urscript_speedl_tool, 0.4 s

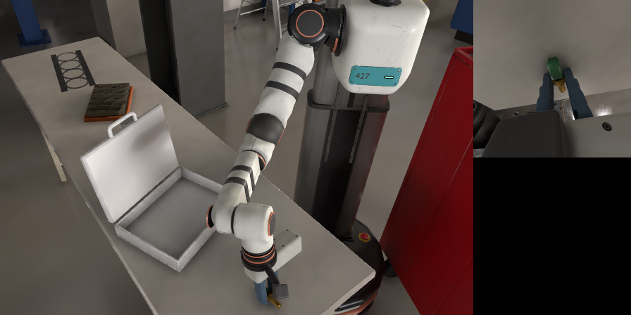R 61 748 433, 12 98 -15, 76 0 65, 21. Camera 1505, 0 64 77, 100 0 0

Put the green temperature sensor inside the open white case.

speedl(in_tool([0.000, 0.000, -0.011, 0.00, 0.00, 0.00]), a=5)
rq_move(255)
